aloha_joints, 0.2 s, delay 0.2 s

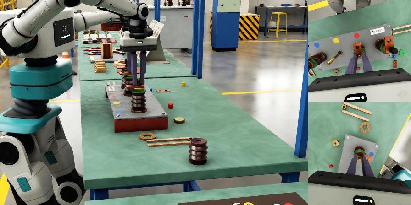R joints 126 19 -122 93 -55 73 120, 459 -81 175, 0 1 -100, -87 -49 0, 18. L joints 102 41 -87 117 -76 96 -87, 377 144 174, 0 0 -100, -28 96 0, 18. Torso joints 368. Base. Camera 761 -1531 532, -16 95 -28, 99 17 0
[1.787, 0.720, -1.512, 2.044, -1.334, 1.673, -1.521, 0.14, 2.202, 0.323, -2.124, 1.624, -0.961, 1.268, 2.099, 0.14, 0.368, 0.000, 0.000, 0.000]

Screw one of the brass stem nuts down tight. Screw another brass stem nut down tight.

[1.739, 0.718, -1.458, 2.044, -1.354, 1.708, -2.082, 0.00, 2.241, 0.299, -2.179, 1.627, -0.913, 1.229, 2.462, 0.00, 0.368, 0.000, 0.000, 0.000]
